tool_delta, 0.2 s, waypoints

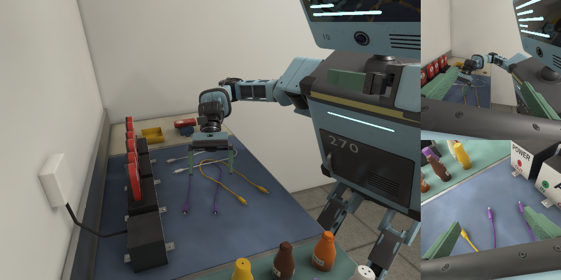R -18 423 650, -3 64 -76, -100 2 5, 110. L 236 90 389, -28 7 96, 96 4 28, 110. Base. Camera 527, -2 44 90, 100 5 0

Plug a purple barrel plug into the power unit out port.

R489500509500499498500 L500500500
